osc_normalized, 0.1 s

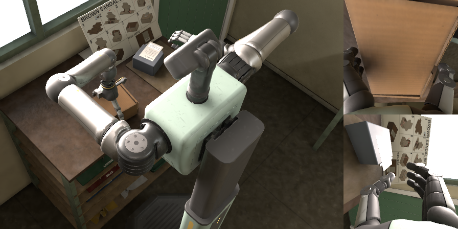R 513 -444 1011, 91 30 -28, 27 9 96, 26, tips 0 -22 145, 23 21 147, 0 21 147, -23 21 147. L 499 -18 906, 0 0 -100, -99 13 0, 126, tips 0 93 133, 23 -92 135, 0 -92 135, -23 -92 135. Base. Camera -338 644 2348, 35 -47 -81, -73 -68 8

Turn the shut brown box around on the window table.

[0.003, -0.008, 0.000, 0.002, -0.004, -0.003, 0.59, 0.000, 0.000, 0.000, 0.000, 0.000, 0.000, 0.000, 0.000, 0.000, 0.000, 0.000, 0.000, 0.000, 0.000, 0.000, 0.000, 0.000, 0.000, -1.00, 0.000, 0.000, 0.000, 0.000, 0.000, 0.000, 0.000, 0.000, 0.000, 0.000, 0.000, 0.000, 0.000, 0.000, 0.000]
